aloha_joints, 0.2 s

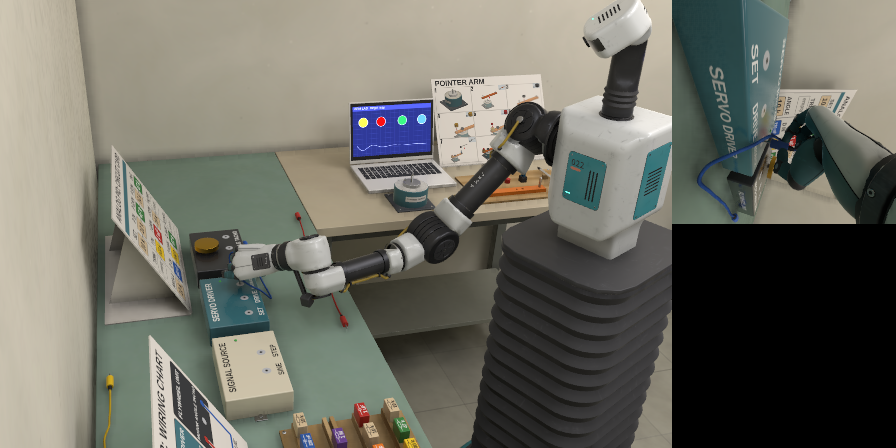R joints 34 16 57 -50 -54 6, 585 -536 83, -14 -85 -50, 98 -20 6, 2, tips 18 34 106, 19 57 108, 6 45 63, -10 43 56, -22 42 51. Torso joints 350. Base. Camera 1383 713 977, -59 -67 -46, -76 65 4
[0.589, 0.280, 0.991, -0.876, -0.935, 0.105, 0.02, 0.018, 0.034, 0.106, 0.019, 0.057, 0.108, 0.006, 0.045, 0.063, -0.010, 0.043, 0.056, -0.022, 0.042, 0.051, 0.350, 0.000, 0.000, 0.000]

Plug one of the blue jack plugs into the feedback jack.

[0.587, 0.279, 0.979, -0.884, -0.928, 0.118, 0.00, 0.018, 0.039, 0.104, 0.020, 0.052, 0.106, 0.006, 0.045, 0.063, -0.010, 0.043, 0.056, -0.021, 0.041, 0.052, 0.350, 0.000, 0.000, 0.001]
